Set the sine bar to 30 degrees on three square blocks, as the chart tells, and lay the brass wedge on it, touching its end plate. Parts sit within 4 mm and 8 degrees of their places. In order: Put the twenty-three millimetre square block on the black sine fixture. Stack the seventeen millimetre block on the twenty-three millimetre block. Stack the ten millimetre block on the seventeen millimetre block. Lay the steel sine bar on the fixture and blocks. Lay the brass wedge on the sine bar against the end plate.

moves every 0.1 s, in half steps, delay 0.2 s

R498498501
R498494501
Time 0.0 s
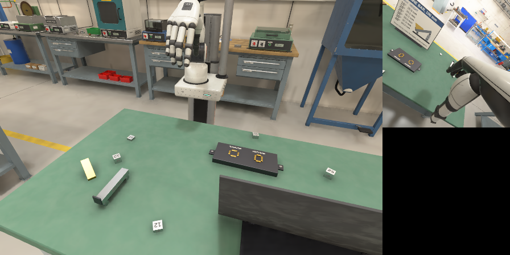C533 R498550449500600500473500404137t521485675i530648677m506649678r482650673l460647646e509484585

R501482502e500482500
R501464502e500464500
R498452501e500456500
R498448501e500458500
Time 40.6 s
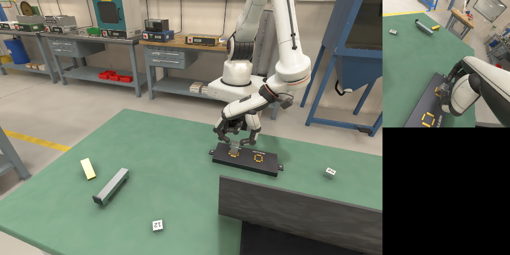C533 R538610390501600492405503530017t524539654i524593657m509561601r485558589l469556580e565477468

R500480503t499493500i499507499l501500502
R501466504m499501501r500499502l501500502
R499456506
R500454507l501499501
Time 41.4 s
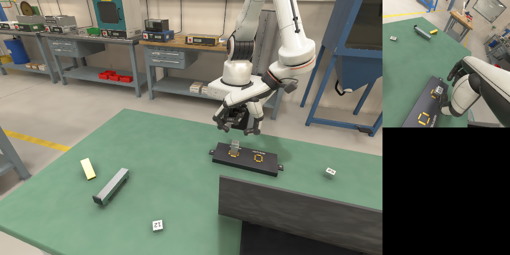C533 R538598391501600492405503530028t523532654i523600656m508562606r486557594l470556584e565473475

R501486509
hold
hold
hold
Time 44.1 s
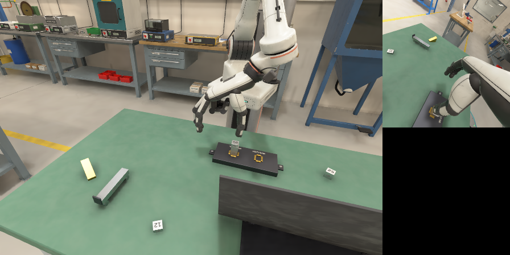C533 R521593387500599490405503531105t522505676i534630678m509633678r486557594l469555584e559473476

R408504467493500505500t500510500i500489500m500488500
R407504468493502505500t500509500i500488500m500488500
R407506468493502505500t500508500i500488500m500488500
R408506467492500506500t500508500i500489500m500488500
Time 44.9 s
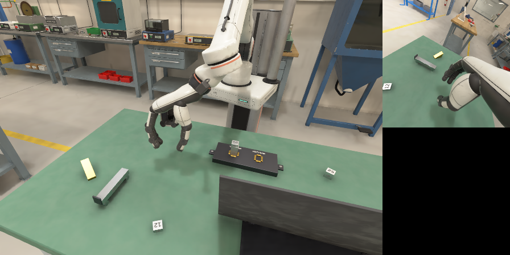C533 R480596371496598483405502532051t522530677i534602678m509604678r486557594l469555584e544483462

R408506467t500499500i500499500m501500500r501500500l501500500
R408506467493500505500t500503500i500498500m500498500r500500499l501500499
R415514469492502506500t500500501i500502501m500500501r500500501l500500501
R427522476t500503500i500499500m500499500l500501500
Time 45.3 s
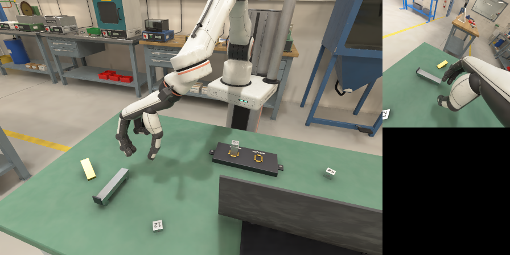C533 R459598363494598480406501533048t522532676i534599678m509601677r486557593l470555584e535492456

R455528485495500503500t499500500i500501500l500500501
R481530494
R497518500i500501500
R500504500
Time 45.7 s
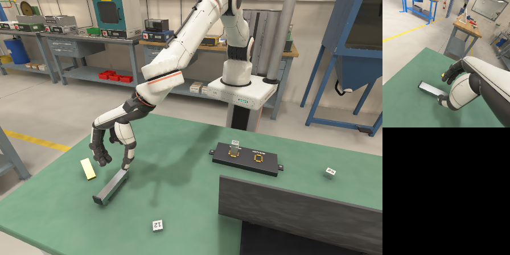C533 R444603358493597477406501533046t522533677i534600678m509601678r486557594l470556584e527502450

R501498502
hold
hold
hold
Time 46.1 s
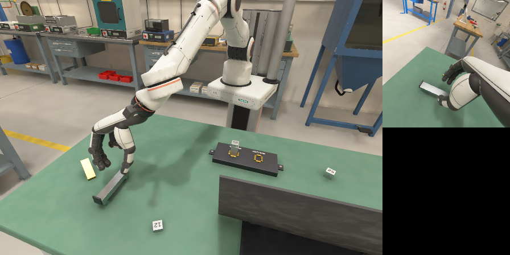C533 R443606357492597476406500533048t521532676i534601678m509601678r486557594l470555585e527503450

R501498502
hold
R501496502
hold
R501498502
hold
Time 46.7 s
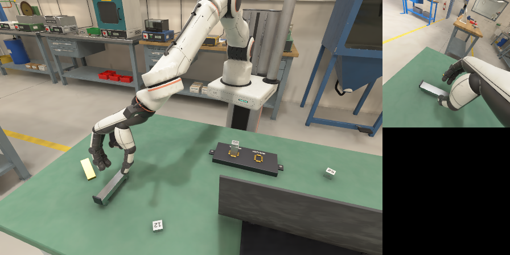C533 R443606357492597476406500533048t521532676i534601678m509601678r486557594l470555585e527503450

R497504492
R492512474
R491526470
R493536480
R497540492
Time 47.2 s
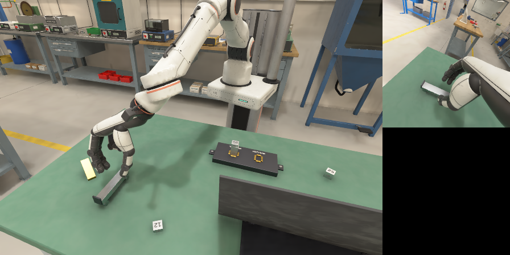C533 R442607354492597476406500533048t521532676i534601678m509601678r486557594l470555585e526506448

R499538498
R501526502
hold
hold
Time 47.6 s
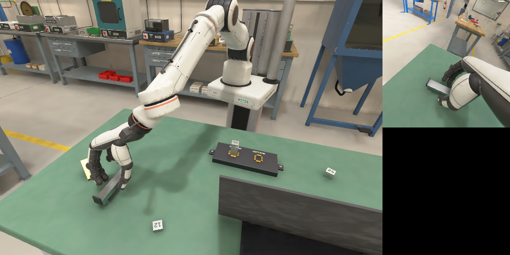C533 R441616351492597476406500533048t521532676i534601678m509601678r486557594l470555585e524514444

hold
hold
Rt500505500i500494500m500495500
hold
Ri500494500m500495500
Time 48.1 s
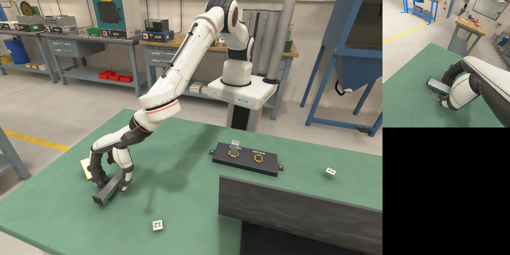C533 R442617351492597476406500533048t521532676i534601678m509601678r486557594l470555585e524514444

Rt500504500i500494500m500495500
Rt500504500i500494500m500495500
Ri500494500m500495500
Rt500504500i500494500m500495500
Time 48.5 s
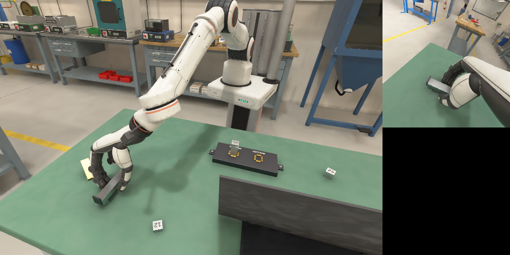C533 R442617351492597476406500533036t521537677i534593678m509595678r486557594l470555585e524514444

Rt500504500i500494500m500495500
Rt500504500i500499499m500495500
R501500502t500504500m500495500
Rt500505499i499495499m500498499
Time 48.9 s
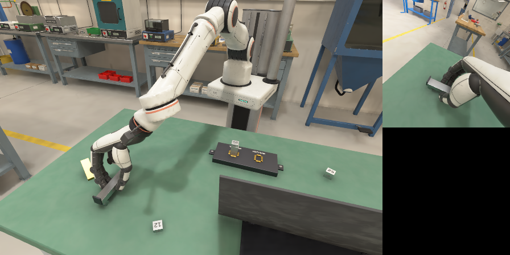C533 R442617351492597476406500533024t521542677i534587679m509588678r486557594l470555585e524514444

Rt501516495i498488497m499493496r500501497l501501497
Rt503527491i497483495m499488494r500500496l501501496
Rt503530489i497483494m499486493r500500496
R501486504i497483494m499486494r500500496l501501496
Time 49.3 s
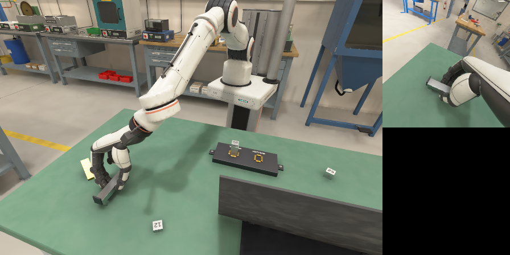C533 R442617351492597476406500533021t521544677i534586678m509587678r486557593l470555584e524514444

R501464504r500500496
R507440503501496502500r500500496l501501497
R519428506501492502500r500501496l500501497
R541434513504484502500
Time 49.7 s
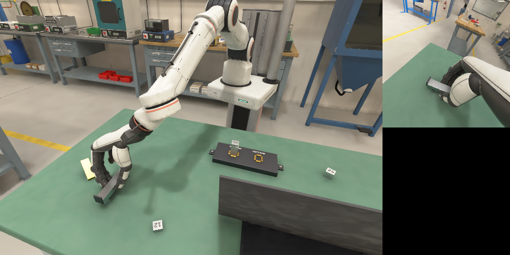C533 R442615351492597476406500533019t521545676i534585678m509586677r486557588l470557579e525512444

R564454521510474503500r500501496l500501497
R579470525512468504500
R583478527512466504500r499501497l500501497
R582476526511468502500
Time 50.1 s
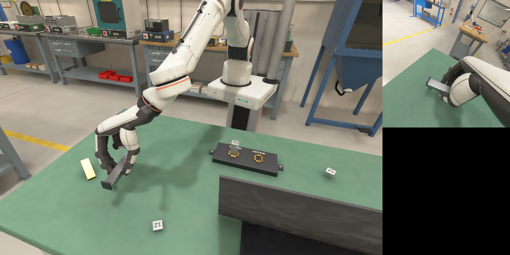C533 R450603353493597479402497521019t521545676i534585678m509586677r486558584l470558576e530500450

R584476526511466502500r499502498
R584476526511466502500
R583478527514466502500
R582476526514468502500r500502499
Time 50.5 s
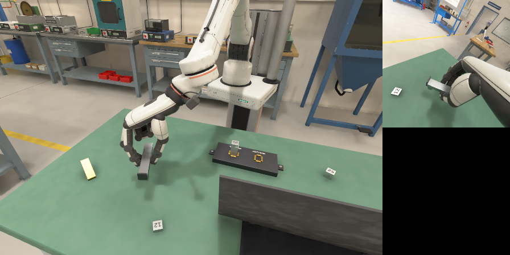C533 R469599359494599485400493495019t521545676i534585678m509586677r486559581l469559573e539487459

R583476525513468501500
R584476526513466501500
R582478526511466502500
R584478526511466502500
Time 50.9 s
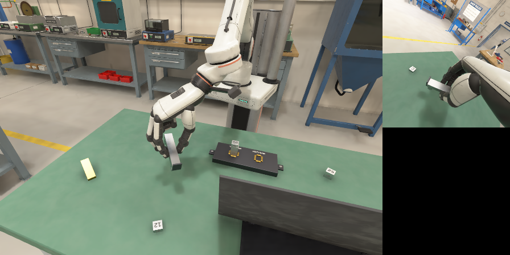C533 R488595365494600493405492469019t521545676i534585678m509586677r486561580l469559573e547478468

R583478525513466501500
R583476525513466501500
R582476526513468501500
R583480527513468501500
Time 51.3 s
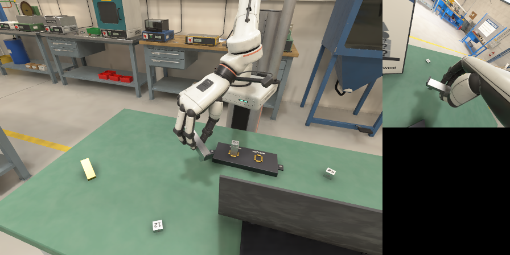C533 R506591370491600500417493445019t521545676i534585678m509586677r486561580l469559573e554472478

R584486526511468502500
R584492526510466503500
R586498525510466503500
R584508526509466506500
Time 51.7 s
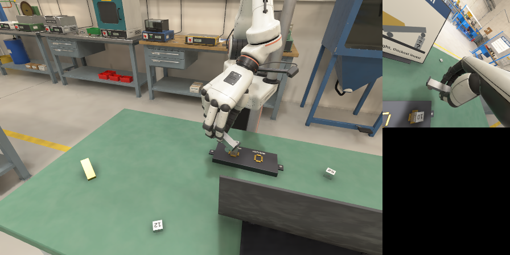C533 R524587376487599506433496425019t521545676i534585678m509586677r486561580l469559573e559468487

R583518527507466507500
R576532525506470505500
R563550520505476504500
R541556513504484502500
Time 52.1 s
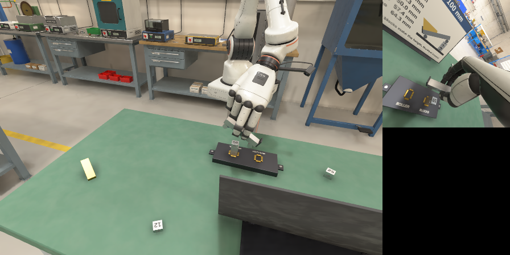C533 R543590381479597508456498410019t521545676i534585678m509586677r486561580l469559573e563467493

R517548507500492500500
R505532504
R500512503
hold
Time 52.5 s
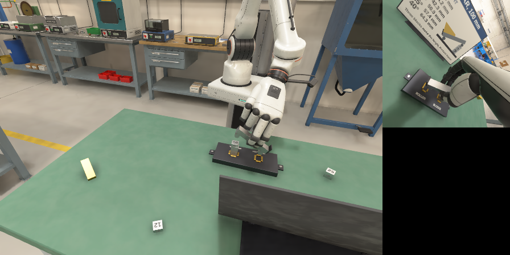C533 R552601384475596507468499405019t521545676i534585678m509586677r486561580l469559573e565468489

hold
hold
hold
hold
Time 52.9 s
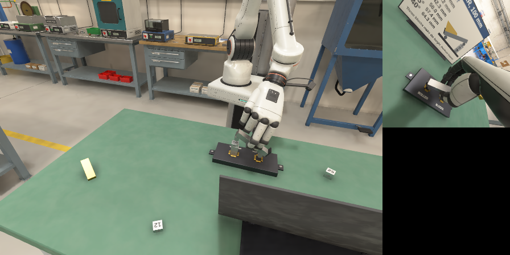C533 R552603384476597507468499405019t521545676i534585678m509586677r486561580l469559573e565468487

R498496501
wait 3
R500498503
R498502504
R498506504500502500500
R500506503
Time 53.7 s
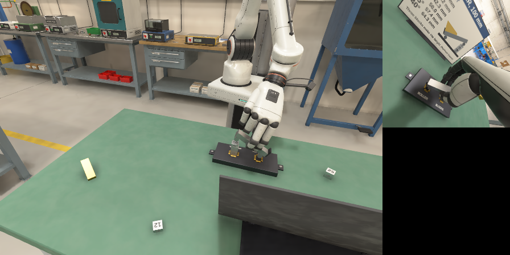C533 R552603384476597507468499405019t521545676i534585678m509586677r486561580l469559573e565468487

R500506503
R500504503
R500504503
R500502503
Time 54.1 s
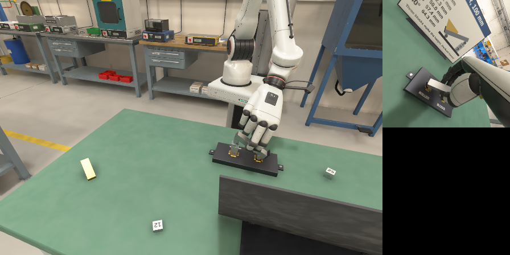C533 R552606384476597508467499406019t521545676i534585678m509586677r486561580l469559573e565469485

R500502503
R500502503
R500504503
R500494503
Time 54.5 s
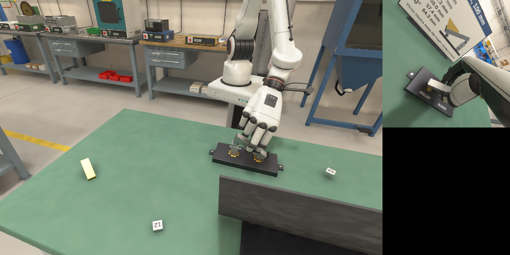C533 R552607384476597507467499406019t521545676i533585678m509586677r486561580l469559573e565469484

R500494503
hold
hold
hold
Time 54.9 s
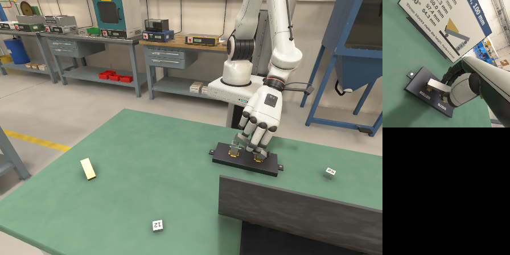C533 R552607384476597507467499406019t521545676i533585678m509586677r486561580l469559573e565469484

hold
R498498501t502516495i499491497m500492496
Rt500502500i500499500m500499500
R500498503t500499500i500501500m500501500
Rt500499500i500502500m500502500
Rt500499500i500502500m500502500
Rt500498500i500503500m500502500
